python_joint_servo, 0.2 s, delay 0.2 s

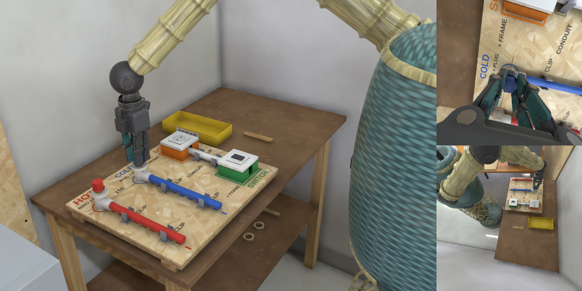R joints 127 -3 32 88 -33 -48 141, 777 80 119, 0 0 -100, -100 8 0, 21. Torso joints 616. Base. Camera 10 809 739, 48 -72 -50, -84 -54 -3
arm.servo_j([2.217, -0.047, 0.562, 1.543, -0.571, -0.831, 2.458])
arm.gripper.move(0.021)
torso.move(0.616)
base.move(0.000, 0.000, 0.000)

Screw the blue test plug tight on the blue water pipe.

arm.servo_j([2.226, -0.061, 0.543, 1.543, -0.539, -0.821, 2.525])
arm.gripper.move(0.012)
